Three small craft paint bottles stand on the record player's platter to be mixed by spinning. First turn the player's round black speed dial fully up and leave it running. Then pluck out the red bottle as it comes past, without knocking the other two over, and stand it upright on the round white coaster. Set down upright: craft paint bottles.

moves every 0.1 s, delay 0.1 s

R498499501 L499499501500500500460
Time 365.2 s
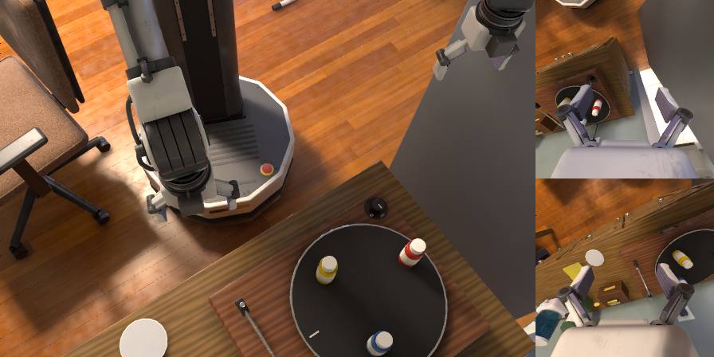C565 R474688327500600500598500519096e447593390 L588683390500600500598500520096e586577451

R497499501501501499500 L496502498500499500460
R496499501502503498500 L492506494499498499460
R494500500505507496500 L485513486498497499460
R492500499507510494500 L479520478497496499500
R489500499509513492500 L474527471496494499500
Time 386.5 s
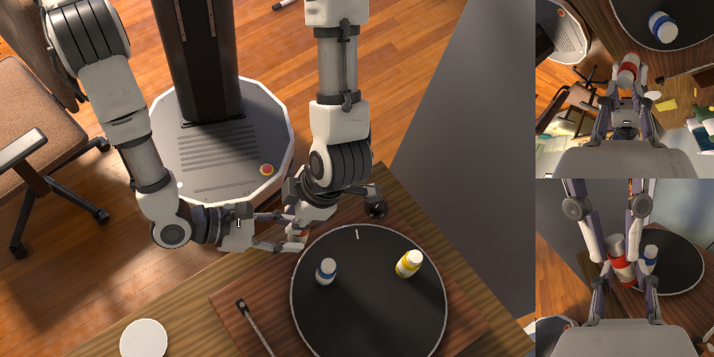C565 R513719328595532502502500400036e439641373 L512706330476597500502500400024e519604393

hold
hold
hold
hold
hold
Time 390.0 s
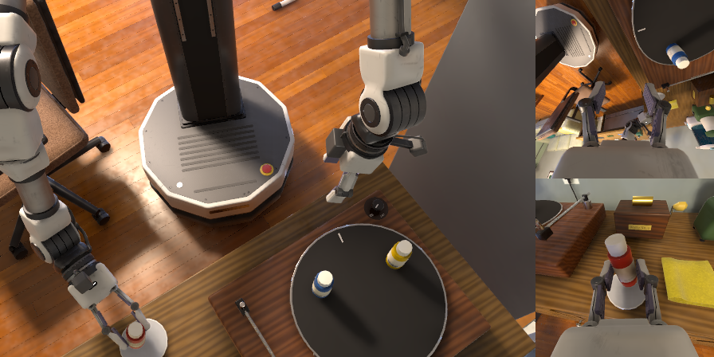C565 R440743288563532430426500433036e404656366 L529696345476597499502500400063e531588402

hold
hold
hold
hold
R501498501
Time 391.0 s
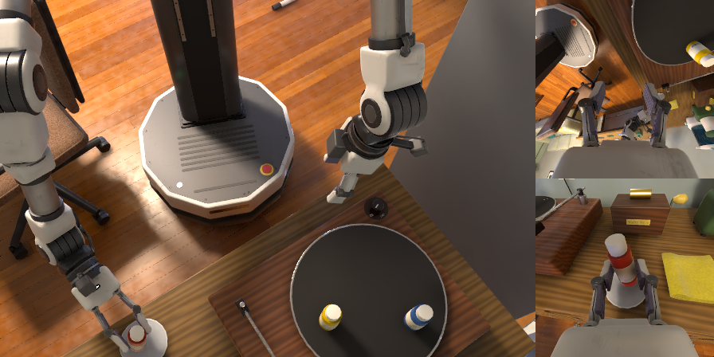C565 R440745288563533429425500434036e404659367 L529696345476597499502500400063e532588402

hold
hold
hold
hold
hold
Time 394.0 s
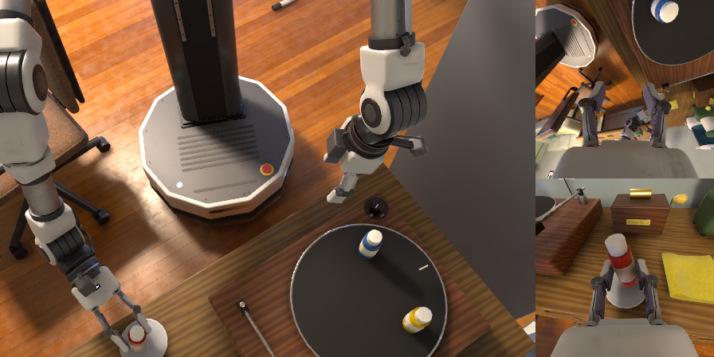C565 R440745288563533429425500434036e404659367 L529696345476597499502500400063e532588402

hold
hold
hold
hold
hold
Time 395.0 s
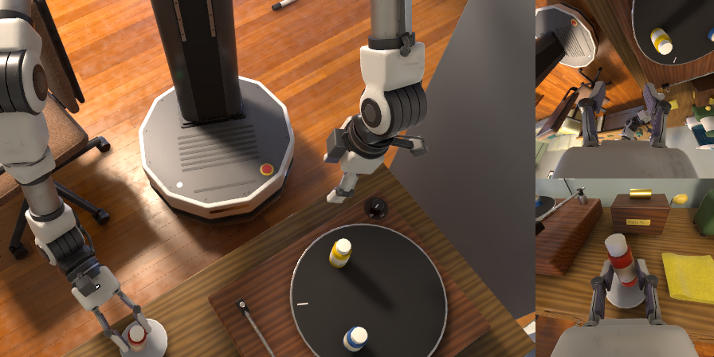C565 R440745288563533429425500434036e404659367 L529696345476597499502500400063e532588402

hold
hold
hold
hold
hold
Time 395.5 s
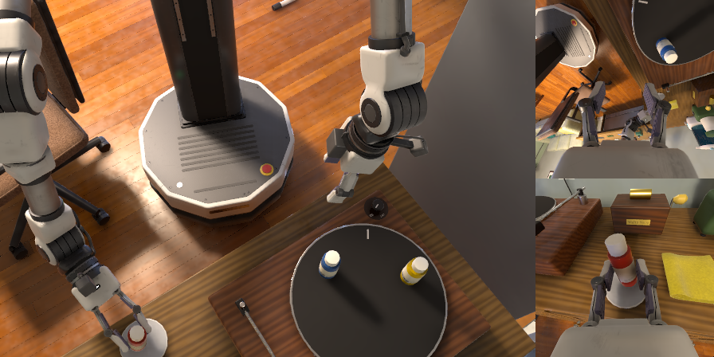C565 R440745288563533429425500434036e404659367 L529696345476597499502500400063e532588402

hold
hold
hold
hold
hold
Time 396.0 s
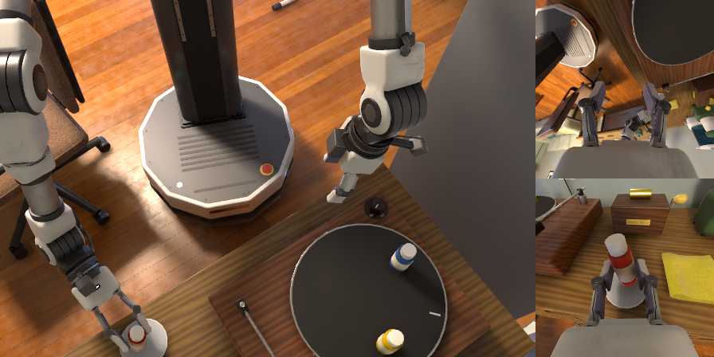C565 R440745288563533429425500434036e404659367 L529696345476597499502500400063e532588402

hold
hold
hold
hold
hold
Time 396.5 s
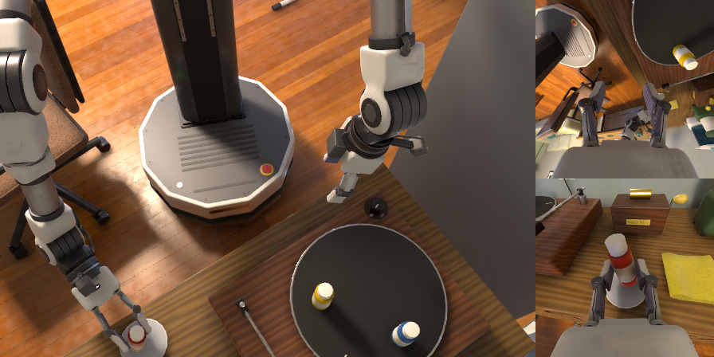C565 R440745288563533429425500434036e404659367 L529696345476597499502500400063e532588402

hold
R499503502501500495500
R498508502503500490500
R497510503504500487500
R498509502504500488500
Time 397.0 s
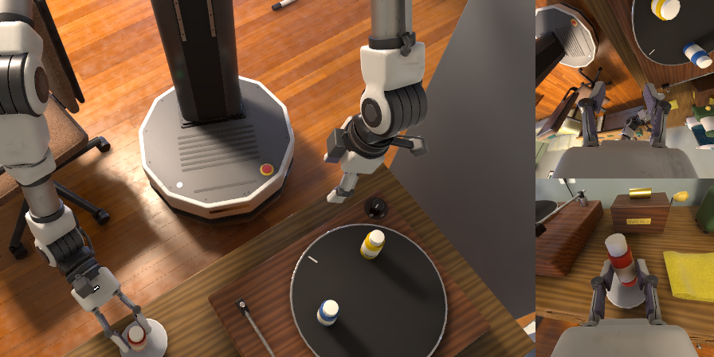C565 R440748288565529430425508434036e403666369 L529696345476597499502500400063e532588402

R499507502502500492500
R500505502
R500502502
hold
hold
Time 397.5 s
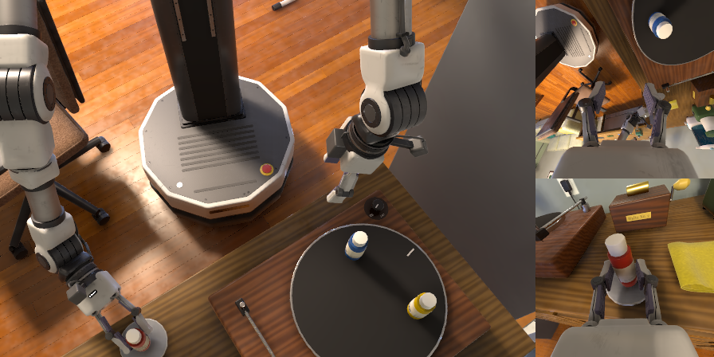C565 R439751288568525431427517434036e402672371 L529696345476597499502500400063e532588402

hold
hold
hold
hold
hold
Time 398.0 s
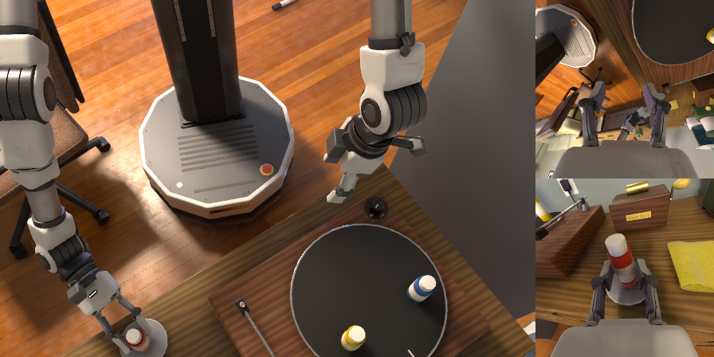C565 R439751288568525431427517434036e402672371 L529696345476597499502500400063e532588402

R500498503500500500534
hold
R500498502
hold
hold
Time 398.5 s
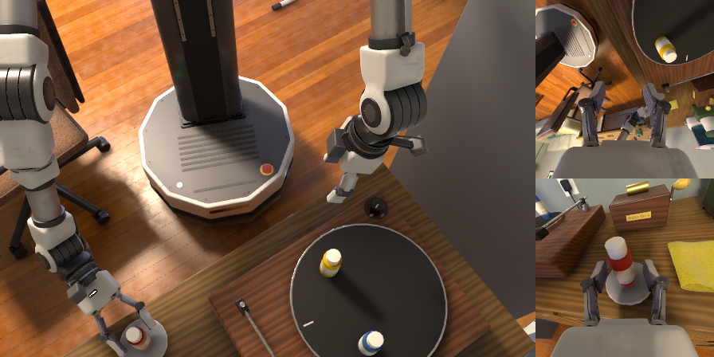C565 R439751288568525431427517434070e402672371 L529696345476597499502500400063e532588402

hold
R499498503
R495495507
R490492512
R484489519
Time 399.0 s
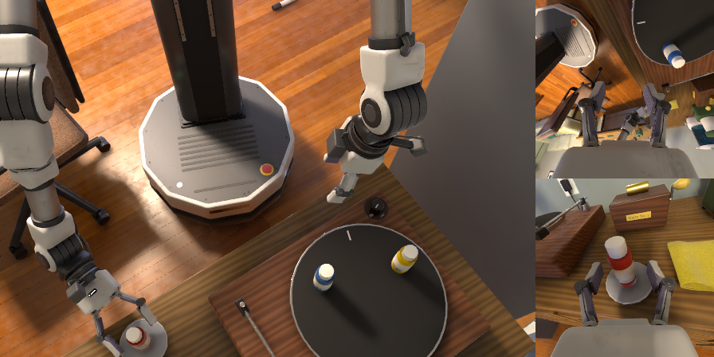C565 R438750289568525431427517434070e401669370 L529696345476597499502500400063e532588402

R478485524
R474481527
R472477528
R473475527
R475475525
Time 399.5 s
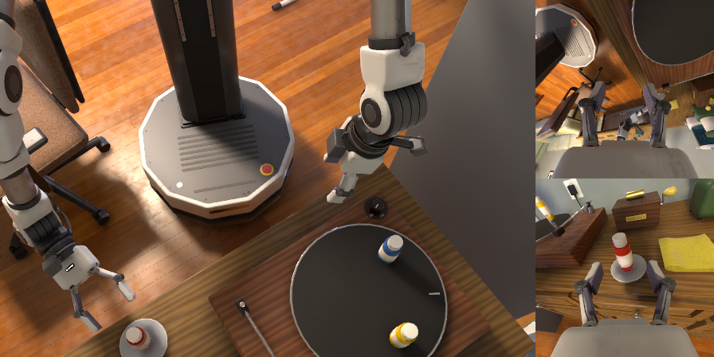C565 R426742301567526431426517435070e391652365 L529696345476597500502500400063e532588402

R479477521
R484481517
R488485512
R492490509
R496494505
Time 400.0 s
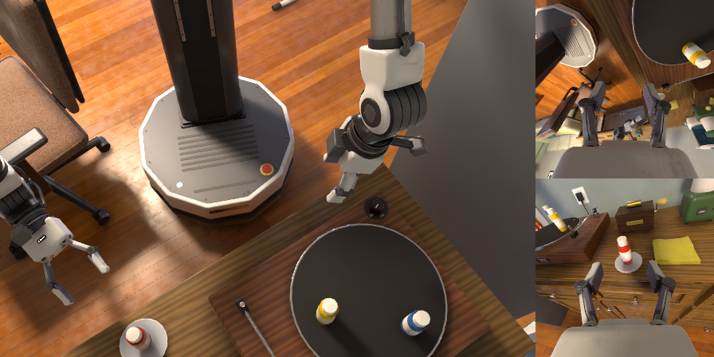C565 R417733309567525431426517435070e382642365 L529696345476597499502500400063e532588402

hold
hold
hold
hold
hold
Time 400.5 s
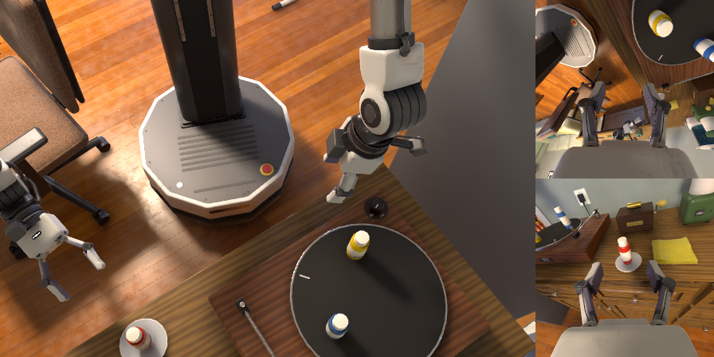C565 R416733310568525431427517434070e382642365 L529696345476597499502500400063e532588402

R500499501
hold
hold
hold
hold
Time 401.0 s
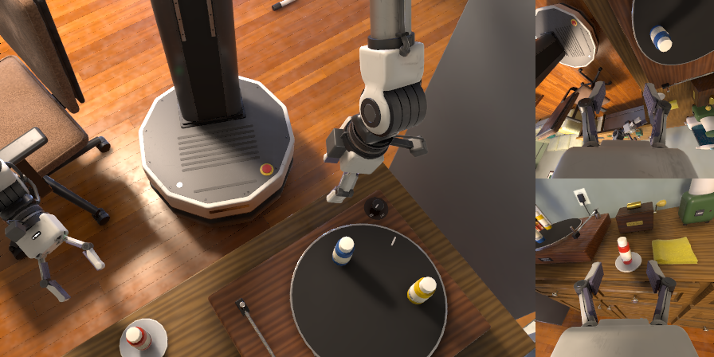C565 R416733310568525431427517434070e382642365 L529696345476597499502500400063e532588402

hold
hold
hold
hold
hold
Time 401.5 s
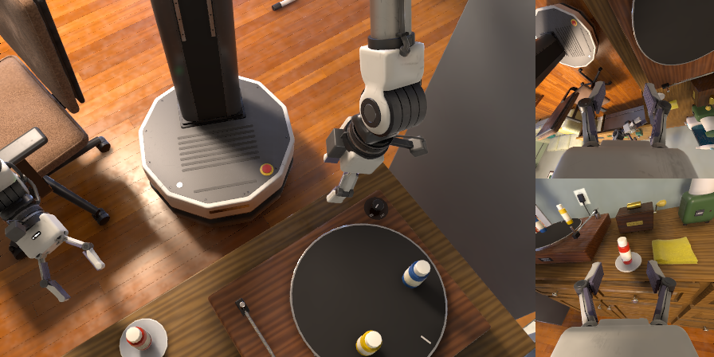C565 R416733310568525431427517434070e382642365 L529696345476597499502500400063e532588402

hold
hold
hold
hold
hold
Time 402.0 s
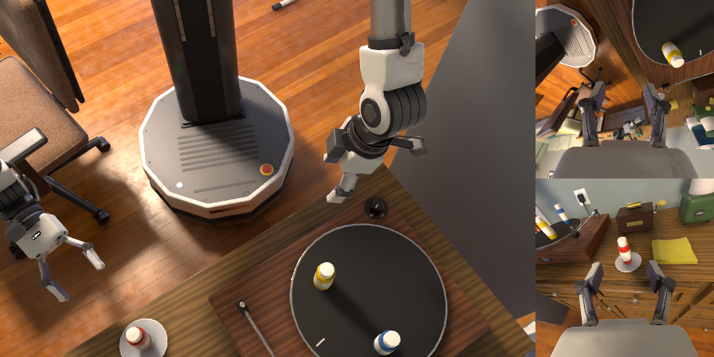C565 R416733310568525431427517434070e382642365 L529696345476597499502500400063e532588402

hold
hold
hold
hold
hold
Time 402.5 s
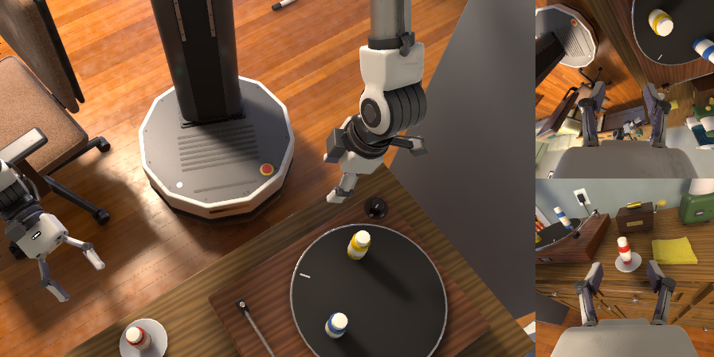C565 R416733310568525431427517434070e382642365 L529696345476597499502500400063e532588402

done
